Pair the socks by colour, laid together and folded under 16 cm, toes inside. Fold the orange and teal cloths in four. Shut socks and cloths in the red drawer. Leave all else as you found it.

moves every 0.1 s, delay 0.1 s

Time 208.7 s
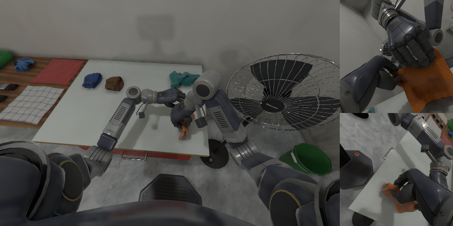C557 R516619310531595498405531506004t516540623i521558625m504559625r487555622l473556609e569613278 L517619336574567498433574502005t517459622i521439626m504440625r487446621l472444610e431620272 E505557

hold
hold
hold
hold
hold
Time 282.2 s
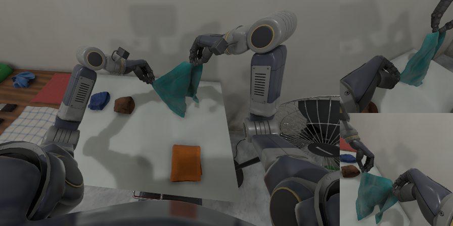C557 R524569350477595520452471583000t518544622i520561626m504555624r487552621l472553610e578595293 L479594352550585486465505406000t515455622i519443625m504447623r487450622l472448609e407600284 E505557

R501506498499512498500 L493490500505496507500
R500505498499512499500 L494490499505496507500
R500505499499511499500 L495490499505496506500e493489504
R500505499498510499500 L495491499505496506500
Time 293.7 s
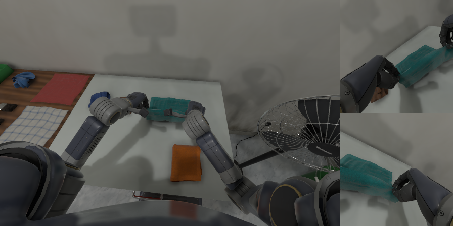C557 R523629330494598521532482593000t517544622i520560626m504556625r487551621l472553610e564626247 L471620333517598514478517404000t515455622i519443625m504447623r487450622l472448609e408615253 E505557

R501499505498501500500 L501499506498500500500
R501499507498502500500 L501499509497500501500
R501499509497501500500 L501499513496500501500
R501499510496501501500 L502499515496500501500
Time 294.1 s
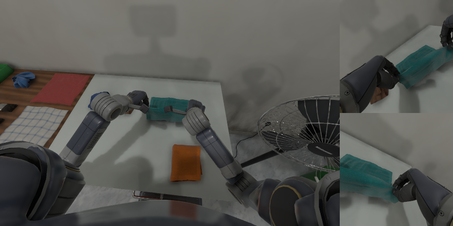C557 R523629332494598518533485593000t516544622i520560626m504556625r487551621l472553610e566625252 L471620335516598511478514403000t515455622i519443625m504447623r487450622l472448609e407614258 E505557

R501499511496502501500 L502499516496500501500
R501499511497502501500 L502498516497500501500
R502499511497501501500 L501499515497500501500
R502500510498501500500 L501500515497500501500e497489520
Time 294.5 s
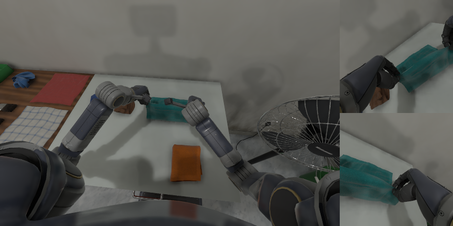C557 R524629336493599513535490593000t516544622i520560626m504556625r487551621l472553610e567623260 L472620342515599505478508403000t515455622i519443625m504447623r487450622l472448609e406610269 E505557

R501501510498501500500 L502501515497500500500e498489519
R501502511498501501500 L502502516497500500500
R502502511498502501500 L501504517497500501500
R501503510498501501500 L501505517497500501500
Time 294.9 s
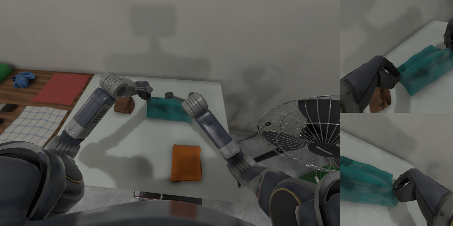C557 R524629341493599509537494593000t516544622i520560626m504556625r487551621l472553610e568620266 L472620349514599500478503403000t515455622i519443625m504447623r487450622l472448609e406605277 E505557

R501504510498501501500 L502506516497500501500
R502505510499501501500e503494509 L502506515497500501500
R502505510499501501500 L501506515497500501500
R502505510498501501500 L501507515497499501500
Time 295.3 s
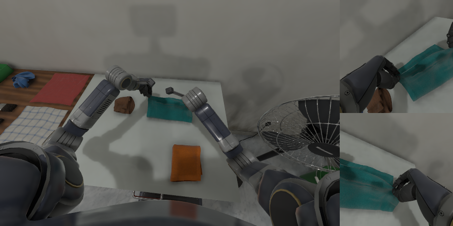C557 R524631346492599506538498592000t516544622i520560626m504556625r487551621l472553610e568618270 L473623357513599494477497403000t515455622i519443625m504447623r487450622l472448609e408602283 E505557

R501506509498502501500 L501509514497499501500
R501508509498502501500 L502510513497500501500
R501508509 L502511513497500501500
R501508508499501501500 L501511513497500501500
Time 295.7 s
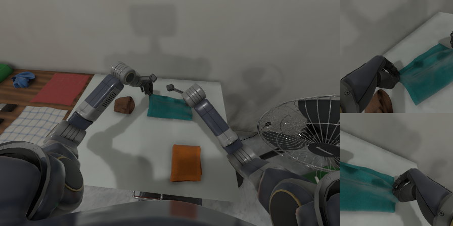C557 R525634351490599503541501591000t516544622i520560626m504555625r487551621l472553610e568617273 L473627363511599489478492403000t515455622i519443625m504447623r487450622l472448609e410600288 E505557

R502508507499501501500 L500511511497500500500
R502508507499501501500 L501512509497500500500
R501508506 L501512508498500501500e505496507
R501508506500501500500 L501512507499500501500e504496506
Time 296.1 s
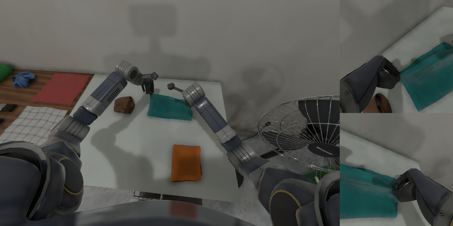C557 R525638354489599501542503591000t516544622i520560626m504555625r487551621l472553610e568616274 L473633368511598484478487403000t515455622i519443625m504447623r487450622l472448609e413598292 E505557

R501508505 L501513506499500500500
R501508505 L501514506499500500500
R501508505500501500500 L501514506499500500500
R501507504 L501513504499500501500
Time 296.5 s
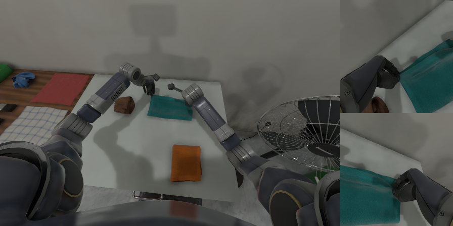C557 R525642357489599501542504590000t516544622i520560626m504555625r487551621l472553610e568616274 L474639372510598482478484404000t515455622i519443625m504447623r487450622l472448609e415598294 E505557

R501505503 L501510503
R501503501 L500507502
R500502500 L500504500
L500501499500500500500
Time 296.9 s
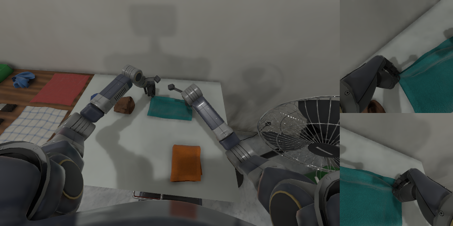C557 R525645359489599501543504590000t516544622i520560626m504555625r487551621l472553610e567616275 L474644373509598480478483404000t515455622i519443625m504447623r487450622l472448609e417598295 E505557

hold
hold
hold
R501500499500501500500 L501500500
R500501500501502499500 L501501500
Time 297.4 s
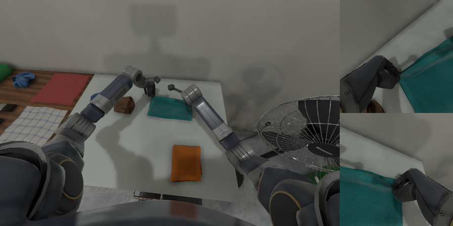C557 R525645359489599501543504590000t516544622i520560626m504555625r487551621l472553610e567616275 L474644374509598480478483404000t515455622i519443625m504447623r487450622l472448609e417598295 E505557

R500503501501502498500 L500503501501500500500
R499505502500502497500 L500505501502500499500
R499505502500502497500 L500506501
R499505501501502497500 L499506502501500500500
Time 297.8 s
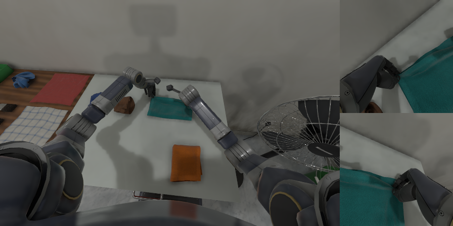C557 R525647360493600502546502589000t516544622i520560626m504556625r487551621l472553610e566615276 L474646374510598482478485404000t515455622i519443625m504447623r487450622l472448609e417599294 E505557

R500505501i500484494 L500504501501500500500
R500504501500501499500 L501502500
Rt501512495i499488496m500496498r500502501l500502500 L501501500501500500500t502487494i501513495m500502499r500498500l500498500
Rt499500500i499494498m500501500r500506501l500506500 L500500500t501499500i502505498m500498501r500494500l500495500
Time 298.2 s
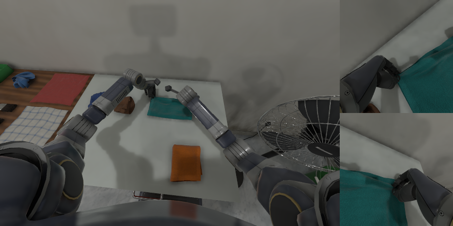C557 R525648361495600503548500588000t517544622i522560626m504555625r487551621l472553610e565615277 L474648375510598483478486404000t515455622i519443625m504447623r487450622l472448609e418600294 E505557

Rt498492502i499499500m500504501r500508500l500507500 L500499499t500508502i502499500m500495502r500493500l500493500
Rt498490502l500506500 Lt499510503i501499500r500494500
Rt499490502m500504501 Lt499509502m500496501l500496500
Rt499490501i500502499m500504500r500504500l500504500 Lt500507501i500497500m500497500r500496500l500496500
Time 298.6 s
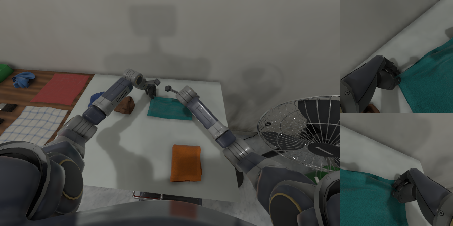C557 R525648361495600503548500588008t515537624i521560626m504559625r487559621l472561609e565615277 L474648375510598483478486404006t515463624i521442626m504442625r487442622l472441609e418600294 E505557

R501500500t499492501 L501499500t500503500
R501500501t499492501i500503500m500503500r500504500l500503500 L501499501t500502500i500497500m500497500r500496500l500496500
R502500502t500492500i500504500m500503500r500503500l500503500 L501499502t500502500i500497500m500497500r500497500
R502500501t500492500i500505500m500504500r500504500l500504500 L501499502t500503500i500497500m500496500r500497500l501496500
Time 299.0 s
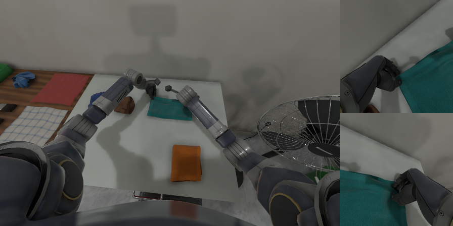C557 R525649362495600503548500588019t514529625i521562625m504563625r487563621l472565610e565615277 L474648376510598483478486404014t515468625i521439626m504439625r487438622l472436609e418600294 E505557

R502500501t500493500r500504500l500504500 L501499501t500503500i500497500m500497500r500497500
R502500502t500493500i500504500m500504500r500505500l500505500 L501498501t500503500i500497500m500497500r500497500l500497500
R502500502t500494500i500503500m500504500 L501498502t500504500i500496500m500497500r500496500l500497500
R502500501t500493500i500505500m500505500r500505500l500505500 L501499502m500497500l500497500
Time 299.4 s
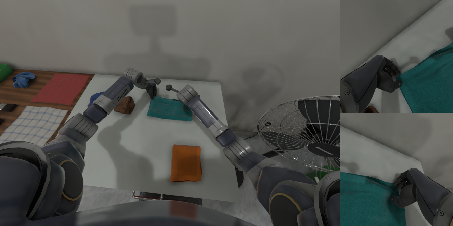C557 R526649363495600503548500588031t515522624i521567625m504567625r487568621l472570610e565614278 L474648377510598483478486404021t515471625i521435625m504435625r487434622l473432609e419599295 E505557

R502500501 L501499501t500504500i500496500m500496500r500496500l500496500
R502499501t501493500i500505500m500505500r500505500l500505500 L501499501
R501499501 L501499503t500505500i500495500m500495500r500496500l500495500
R501500502t500494500i500505500m500505500r501504500l501505500 L501498505m500497500r500497500
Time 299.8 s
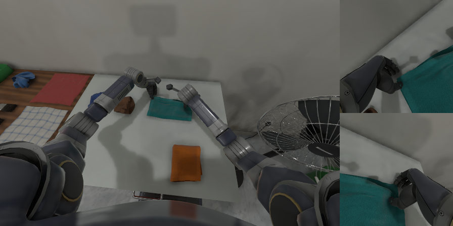C557 R527648364495600503548500588042t515516624i521573625m504573625r487574621l472576610e565614278 L474648378510598483478486404030t515475625i521431625m504431625r487430622l472428609e419599296 E505557

R501500502 L501497507
R502500502t500495500i500505500m500504500r500505500l500505500 L501497508t500503500i500497500m500497500r500497500l500497500
R502500501t500497500i500503500 L501494507t500504500i500496500m500496500r500495500l500496500
R502499501 L500492506r500496500
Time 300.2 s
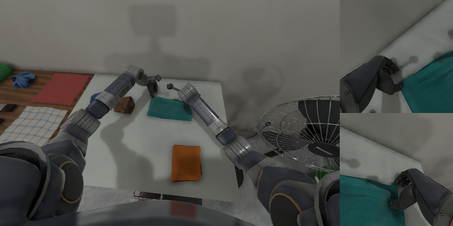C557 R527649365495600503548500588053t515511624i521578625m504578625r488579621l472581610e565613279 L475647382510598483478486404038t514480625i521426626m504426625r487426622l472424609e421597298 E505557

Rt500501500 L501490505
L501489504
Rt500503500 L501490503e499492506
Rt500503500 L500493501
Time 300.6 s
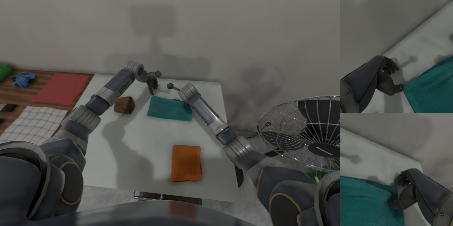C557 R527648365495600503548500588054t515510624i521579625m504579625r487580621l472582610e565613279 L475643384510598483478486404043t514482625i521424626m504424625r487423622l472421609e422595300 E505557

Rt500503500
Rt500503500 L500498499
Rt500503500
hold
Rt500501500r500498500l500498500 Lt501503500i500498500m500498500r500498500l500498500
R500497499t500505500i500497500m500498500r500493500l500493500 L501498499
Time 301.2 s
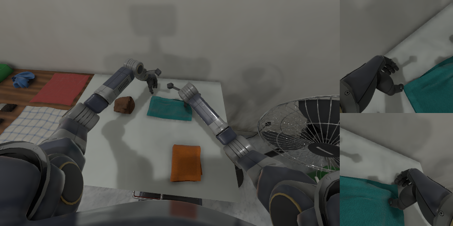C557 R527648365495600503548500588050t515514624i521579625m504579625r487580621l472582610e565613279 L475641385510598483478486404044t514482625i521424626m504424625r487423622l472421609e421593301 E505557

R500494499500499500500t500501500i500500501m501500500r500498500l500499500 L501496498501502501500m500498500
R500490499500497500500i500499500r500501500 L502493498502504501500
R501487498500496500500i500501500 L502492497502505501500
R501487497500495500500 L503491497503507501500
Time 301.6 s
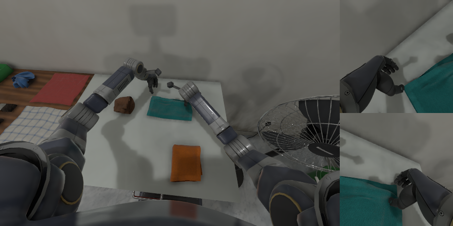C557 R527645365495600502546500589048t515515624i521578626m504579625r487578622l472580610e566613279 L475639384509598485474487404048t515485625i521422626m504422625r487421622l472420609e421592301 E505557

R500489497500494500500 L503491497503508502500
R499491497500494500500e506497501 L503492497503508501500
R499493497500493500500 L503494496502508501500
R499494496500491500500 L503497496502508501500
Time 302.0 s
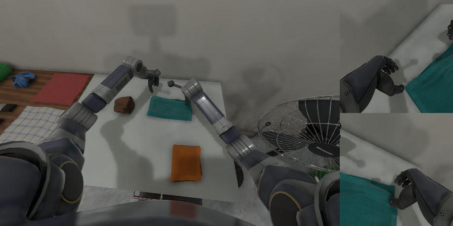C557 R527641364495600502538500593049t515515624i521579625m505579625r487578622l472581610e567612279 L476636384505599488463491407048t515485625i521422626m504422625r487421622l472420609e419592301 E505557

R498495494500490500500 L504498496502508500500
R496494493501489500500 L505498496502509500500
R496494493501488499500 L505498495502510500500
R496495492500486499500 L506498494502511500500
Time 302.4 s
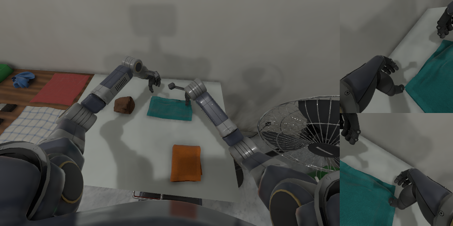C557 R526639362495600502523499597049t515515624i521579625m505579625r487578622l472581610e570613277 L478636382503599490451493413048t515485625i521422626m504422625r487421622l472420609e419592301 E505557

R496495491500485500500 L507499494502512500500
R495496491501485500500 L508499494502512500500
R494496491501484499500 L508499493501513500500
R494496491500483499500 L508499493501513500500
